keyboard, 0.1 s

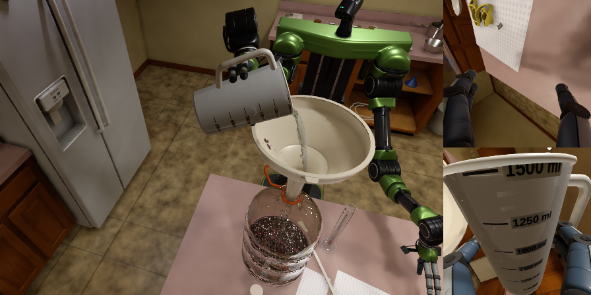R 53 375 504, -9 -4 -99, -31 -95 7, 97, tips 0 -58 145, 12 57 147, -12 55 147. L 755 1106 383, 3 74 -67, 31 63 71, 126, tips 0 75 145, 12 -74 147, -12 -74 147. Camera 2114, 0 72 69, 100 0 0

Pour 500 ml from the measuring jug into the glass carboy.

R> j1 x15
